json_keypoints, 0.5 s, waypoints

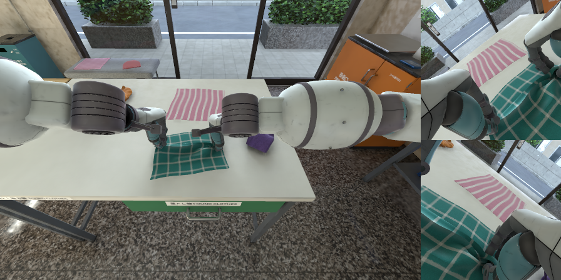R 631 -24 819, -1 0 -100, 99 15 -1, 16, tips 22 43 150, 29 77 152, 6 82 153. L 601 166 866, 2 0 -100, -99 14 -2, 0, tips 20 -50 154, 31 -59 154, 5 -60 154. Base. Head 0 48. Camera 245 0 1271, 67 0 -74, 0 -100 0
{"right": {"points": [632.0, -24.5, 938.5, 613.6, -27.1, 818.6, 648.9, -21.6, 818.4], "thumb": [22.4, 43.2, 150.1], "index": [29.5, 76.8, 152.3], "middle": [5.7, 81.8, 152.8]}, "left": {"points": [598.6, 166.3, 986.4, 590.8, 167.8, 866.2, 610.6, 165.1, 866.6], "thumb": [19.8, -49.9, 153.7], "index": [30.6, -59.2, 153.9], "middle": [4.6, -59.7, 154.4]}, "base": [0.0, 0.0, 0.000], "head": [0.003, 0.838]}

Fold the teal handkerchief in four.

{"right": {"points": [632.2, -24.3, 937.4, 620.2, -25.9, 817.5, 642.1, -22.5, 817.3], "thumb": [22.5, 48.4, 150.0], "index": [29.7, 70.4, 152.0], "middle": [5.7, 74.8, 152.8]}, "left": {"points": [598.7, 166.3, 986.4, 591.0, 167.8, 866.2, 610.8, 165.1, 866.6], "thumb": [25.6, -84.2, 138.2], "index": [27.9, -39.0, 144.1], "middle": [6.7, -50.0, 149.0]}, "base": [0.1, 0.1, 0.000]}
